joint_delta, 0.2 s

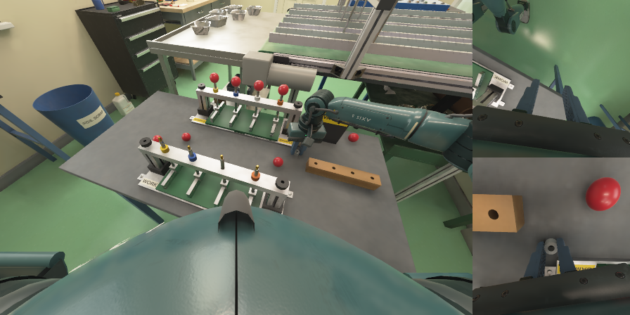R joints 78 44 -92 89 -98 80 -129, 502 -234 15, 0 0 -100, 9 100 0, 20. L joints 97 109 -72 123 102 -111 15, 240 473 232, 0 0 -100, 0 100 0, 40. Torso joints 355. Base. Head 0 52. Camera 105 0 476, 62 0 -78, 0 -100 0

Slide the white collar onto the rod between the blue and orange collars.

R502500501503501503502480 B500500500
